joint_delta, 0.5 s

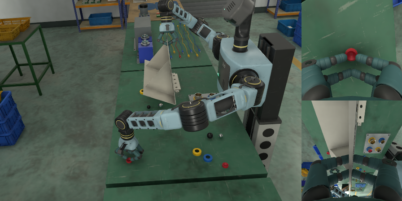R joints 91 77 -54 112 121 -112 -134, 361 -294 309, -1 29 -96, -100 -3 0, 0, tips 19 -5 107, 19 8 107, -19 5 107, -19 -8 107. L joints 93 35 -114 69 -79 70 11, 572 248 5, 0 0 -100, 93 -35 0, 15, tips 19 15 108, 19 -17 109, -19 -5 107, -19 5 107. Torso joints 687. Base. Camera 435 1103 889, 3 -83 -56, -100 1 -6

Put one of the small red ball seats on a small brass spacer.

R518358492553494547680500t500510492i500483479m500483477r500514491 L612606515649508587600485t500493495i500512492m500508494r500492494 B500500500
